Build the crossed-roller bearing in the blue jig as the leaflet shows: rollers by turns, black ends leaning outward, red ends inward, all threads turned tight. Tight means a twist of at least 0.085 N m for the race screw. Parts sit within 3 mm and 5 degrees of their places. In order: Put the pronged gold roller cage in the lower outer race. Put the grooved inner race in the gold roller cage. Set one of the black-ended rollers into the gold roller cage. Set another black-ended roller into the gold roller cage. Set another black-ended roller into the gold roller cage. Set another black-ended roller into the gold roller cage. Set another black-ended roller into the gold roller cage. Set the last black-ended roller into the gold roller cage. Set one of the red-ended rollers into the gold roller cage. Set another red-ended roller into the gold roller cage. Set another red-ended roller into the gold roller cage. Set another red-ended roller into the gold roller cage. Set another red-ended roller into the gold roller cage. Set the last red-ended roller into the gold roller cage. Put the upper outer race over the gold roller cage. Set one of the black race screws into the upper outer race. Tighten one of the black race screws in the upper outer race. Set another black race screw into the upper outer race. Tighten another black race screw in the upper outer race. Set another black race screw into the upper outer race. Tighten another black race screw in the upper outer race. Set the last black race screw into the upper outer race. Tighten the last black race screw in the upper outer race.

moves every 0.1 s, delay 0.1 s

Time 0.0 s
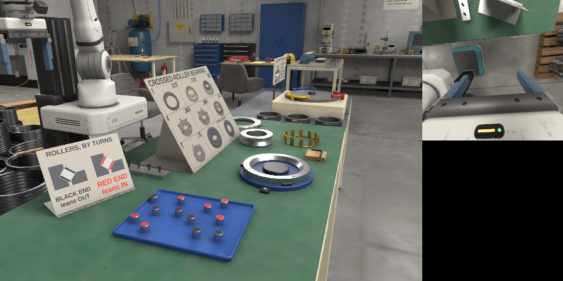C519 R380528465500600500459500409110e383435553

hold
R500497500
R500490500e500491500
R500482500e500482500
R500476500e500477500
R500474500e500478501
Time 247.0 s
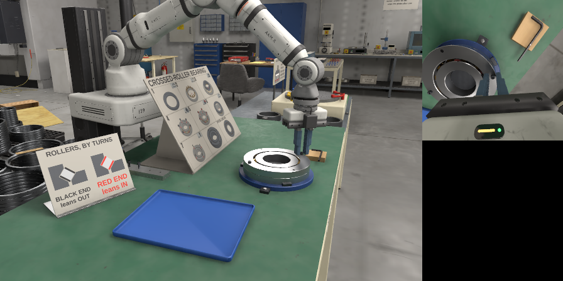C519 R564589471500600500598500521016e499475509

R500499500500500500484
hold
R500500500
hold
hold
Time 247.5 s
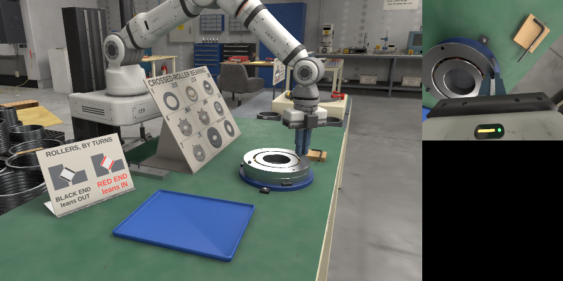C519 R564589471500600500597500523009e499475509

hold
hold
hold
R499500500500523500500
R499500500500545500500
R499500500500554500500
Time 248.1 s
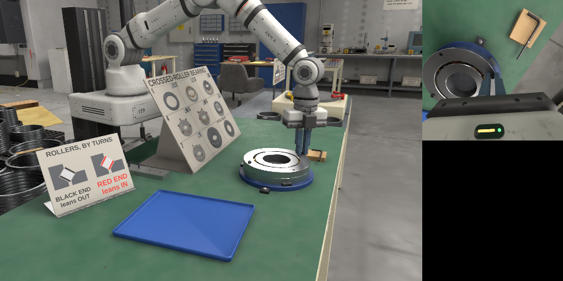C519 R564589471500600500600500501009e499475509

R499500500500555501500
R499500500500556501500
R499500500500556500500
R499500500500555500500
R499500500500555501500
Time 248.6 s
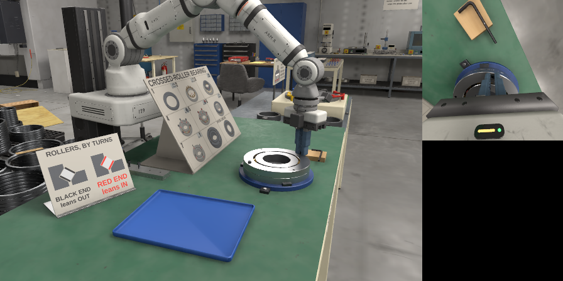C519 R564589471501600500555500416009e499475509

R499500500500555501500
R499500500500555500500
R499500500500555500500
R499500500500556500500
R499500500500556501500
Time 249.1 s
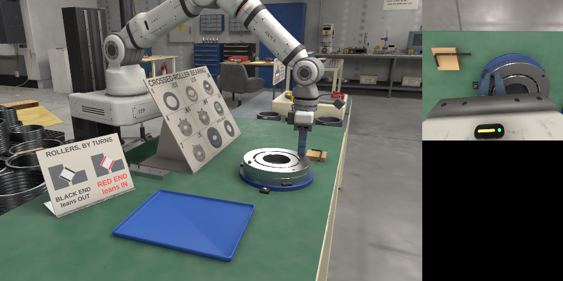C519 R564589471500600500459500409009e499475509

R499500501500555501500
R499500501500555500500
R499500501500555500500
R499500501500555500500
R499500501500555500500
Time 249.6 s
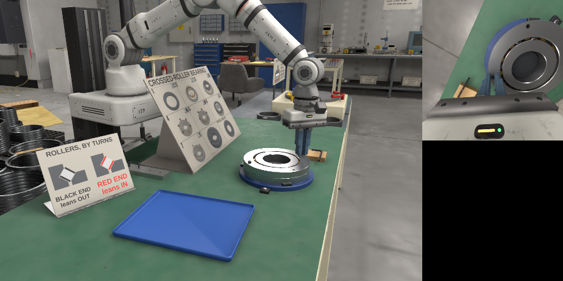C519 R564589471500600500401500486009e499475509

R499500501500556500500
R499500501501556500500
R499500501501555500500
R499500500500555501500
R499500500500555501500
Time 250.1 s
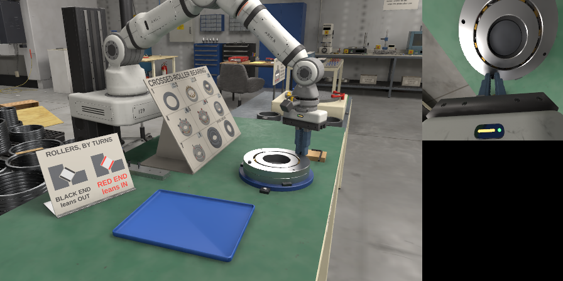C519 R564589471501600500435500576009e499475509

R499500500500555500500
R499500500500555500500
R499500500500552501510
R499500500500533501507
R499500500500513500500
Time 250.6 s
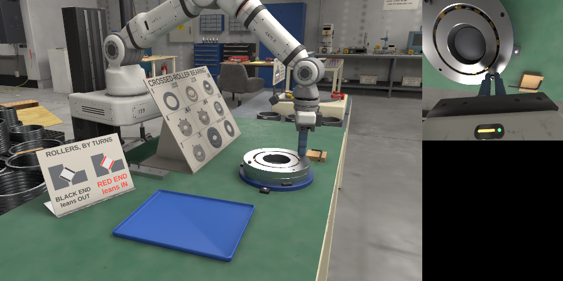C519 R564589471500600500525500597010e499475509

hold
R500499501500496500500
R500499501500477500500
R500499500500457500500
R500500500500447500500
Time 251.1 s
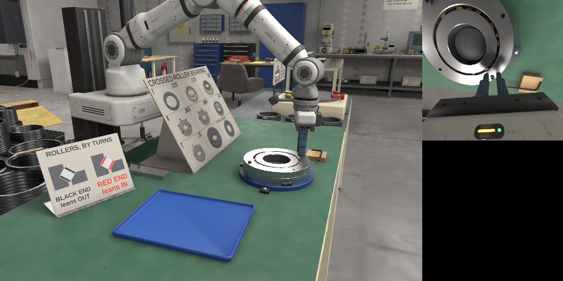C519 R564589471500600500508500600016e499475509

R500500500500445500500
R500500500500445499500
R500499500500445499500
R500500500500445500500
R500500500500444500500
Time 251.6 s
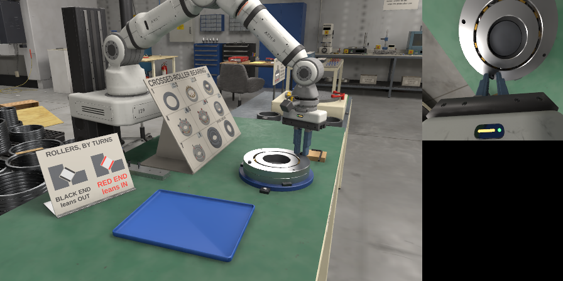C519 R564589471500600500421500561016e499475509

R500500500500444500500
R499499500500445500500
R500499500500445500500
R500500500500445500500
R500500500500445500500
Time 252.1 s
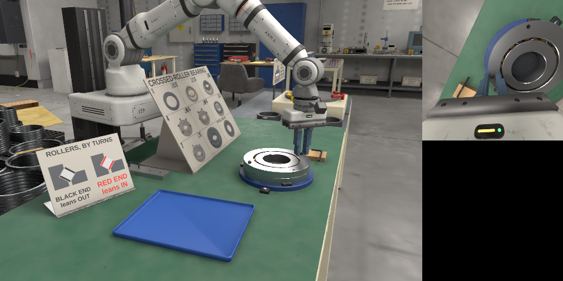C519 R564589471500600500406500465016e499475509

R499500500500445500500
R500500500500444500500
R500500500500444500500
R500499501500445500500
R500499501500445500500
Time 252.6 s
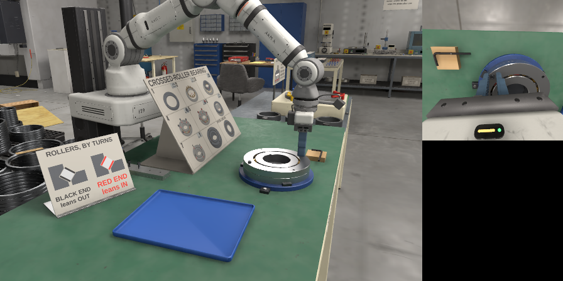C519 R564589471500600500479500402016e499475509

R500499500500445500500
R500500500500445500500
R499500500500445500500
R499500500500445500500
R500500500500444500500
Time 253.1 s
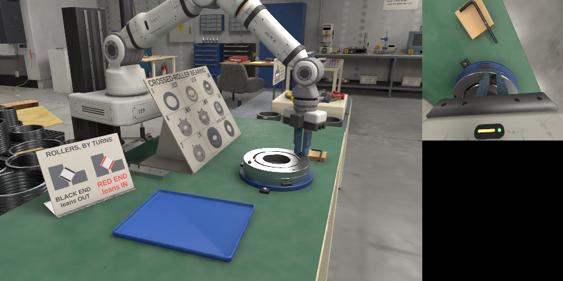C519 R564589471500600500571500430016e499475509

R500500500500444500500
R500500500500445500500
R500499500500449500500
R500499500500467500500
hold
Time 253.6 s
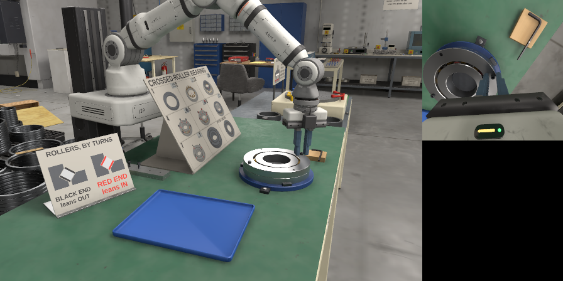C519 R564589471500600500598500518016e499475509

R500500500500498500500
R500500500500500500484
hold
hold
hold
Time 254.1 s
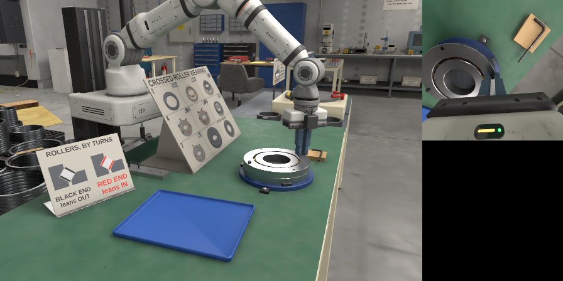C519 R564589471500600500597500522009e499475509

hold
hold
R499500500500522500500
R499500500500545500500
R499500500500555500500
R499500500500555500500
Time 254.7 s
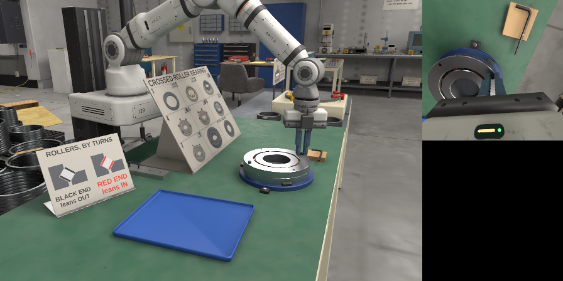C519 R564589471500600500598500481009e499475509

R499500500500555500500
R499500500500555500500
R499500500500555501500
R499500500500555501500
R499500500500555501500
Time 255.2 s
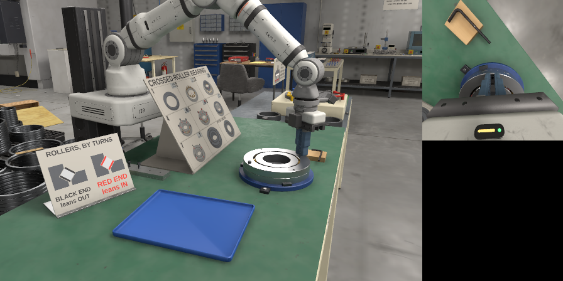C519 R565589471500600500537500407009e499475509

R499500500500556500500
R499500500500556500500
R499500500500555500500
R499500501500555501500
R499499501500555501500
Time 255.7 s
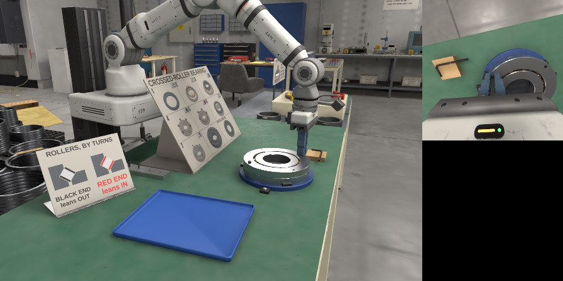C519 R565589471500600500441500419009e499475509

R499500501500555500500
R499500501500555500500
R499500501500556500500
R499500501500556500500
R499500501500555500500
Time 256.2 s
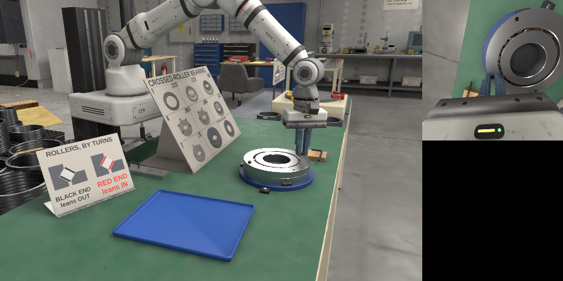C519 R564589471500600500400500507009e499475509

R499500501500555500500
R499500501501555500500
R499500501501555500500
R499500501500555501500
R499500501500555501500
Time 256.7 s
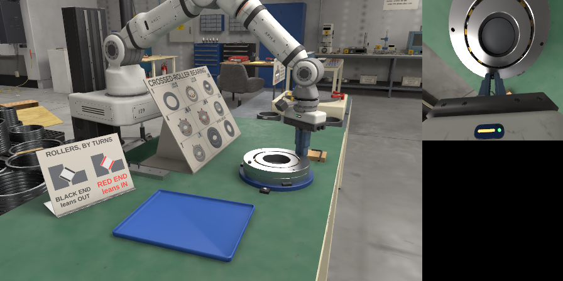C519 R564589471501600500452500588009e499475509

R499500501500556500500
R499500501500552500510
R499499500500533501507
hold
R500499500500502500500
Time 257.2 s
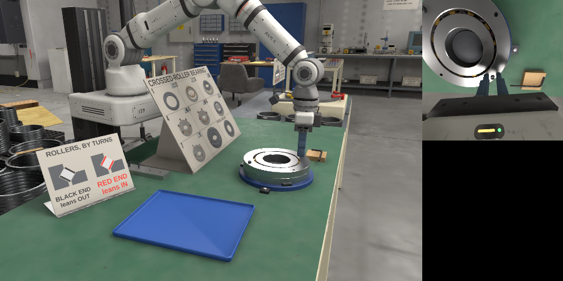C519 R564589471500600500529500596016e499475509

R501500501500496500500
R500500501500478500500
R500500500500457500500
R500500500500447499500
R500500500501445499500
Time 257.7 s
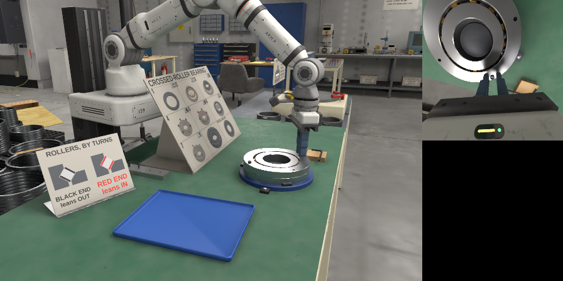C519 R564589471500600500489500599016e499475509

R500499500500445500500
R500499500500445500500
R500499500500444500500
R499500500500444500500
R499500500500445500500
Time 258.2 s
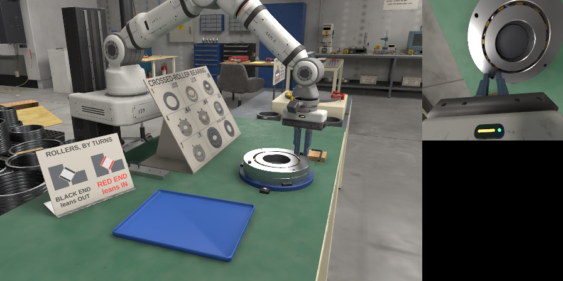C519 R564589471500600500410500543016e499475509

R500500500500445500500
R500499500500445500500
R500500500500445500500
R500500500501445500500
R500500500501444500500
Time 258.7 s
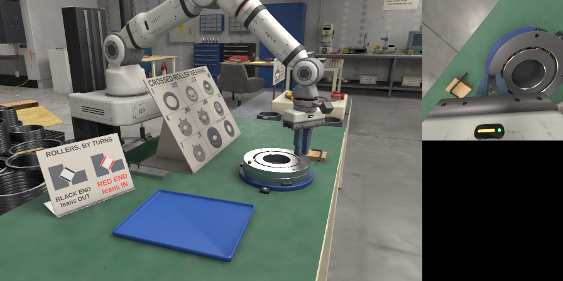C519 R564589471500600500415500447016e499475509

R500500500500444500500
R500499500500445500500
R500499501500445500500
R499500500500445499500
R500500500500445499500
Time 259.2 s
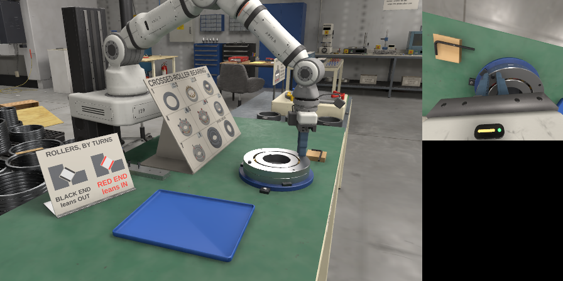C519 R564589471500600500499500400016e499475509

R500499500500445500500
R500500500500444500500
R499500500500444500500
R499500500500445500500
R500499500500445500500
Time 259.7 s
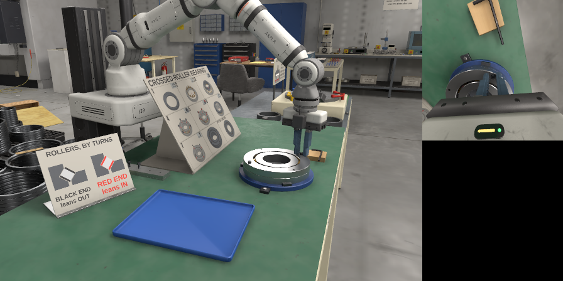C519 R564589471500600500584500446016e499475509

R500500500500445500500
R500500500500448499500
R500500501500467499500
R500499500500488500500
hold
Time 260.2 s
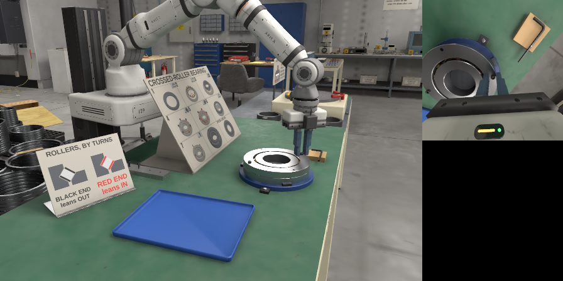C519 R564589471500600500598500522016e499475509

R500500500500500500484
hold
hold
hold
hold
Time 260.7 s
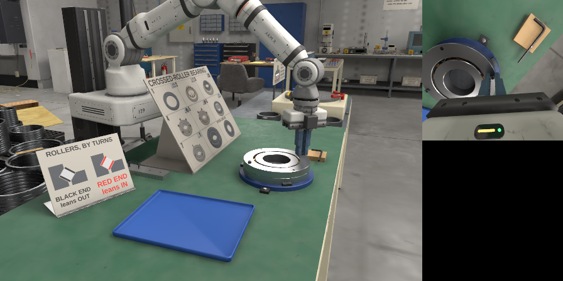C519 R564589471500600500597500523009e499475509

hold
R499499500500504500500
R499499500500523500500
R499499500500543500500
R499499500500554500500
R499499500500556500500
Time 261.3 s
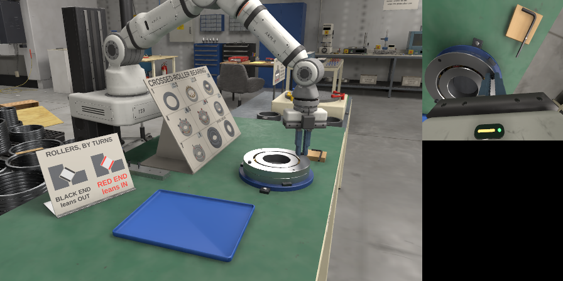C519 R564589471500600500600500491009e499475509

R499499500500556501500
R499499500500556501500
R499499500500556500500
R499499500500556500500
R499499500500556501500
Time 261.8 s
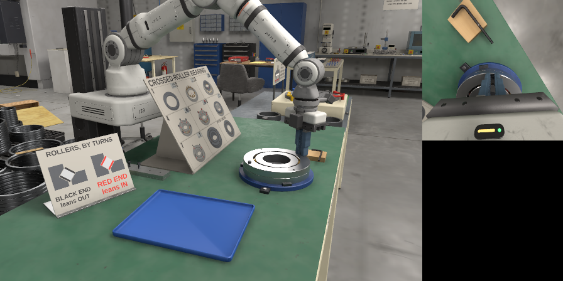C519 R565589471500600500545500411009e499475509

R499499500500556501500
R499499500500556500500
R499499501500557500500
R499499501500557500500
R499499501500556500500
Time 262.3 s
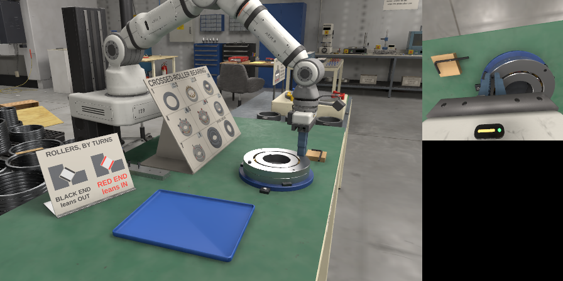C519 R565589471500600500447500415009e499475509

R499499501500556500500
R499499501500556500500
R499499501500556500500
R499499501500556500500
R499499501501556500500
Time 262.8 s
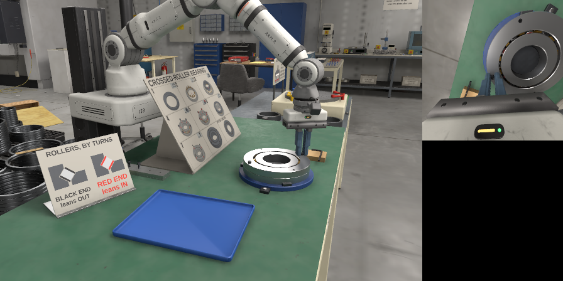C519 R564589471500600500400500501009e499475509

R499499501501556500500
R499499501500556501500
R499499500500556501500
R499500501500556500500
R499500501500553500500
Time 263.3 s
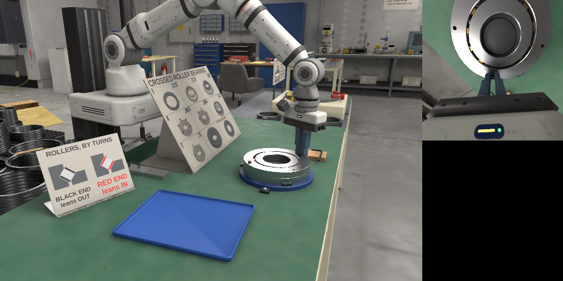C519 R564589471500600500449500586009e499475509

R500500501500534500500
R500500501500513500500
hold
hold
R500500500500500500513
hold
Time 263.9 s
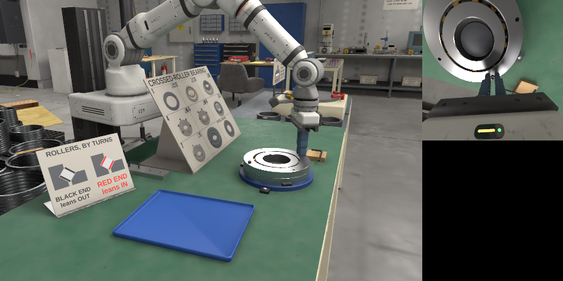C519 R564589471500600500496500600009e499475509

hold
R500499500
R500499500500497500500
R500499500500479500500
R500500500500460500500
